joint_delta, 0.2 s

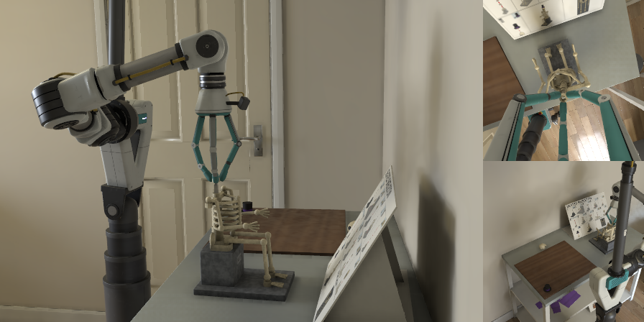R joints 130 71 -107 86 -80 107 -30, 497 -444 258, 0 0 -100, -71 -70 0, 13, tips 0 -12 199, 11 6 199, -13 7 199. Torso joints 292. Camera 897 -1583 485, -28 95 -16, 96 28 -3

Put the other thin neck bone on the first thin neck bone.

R490506498509497488503487t500506498i491495497m508494497
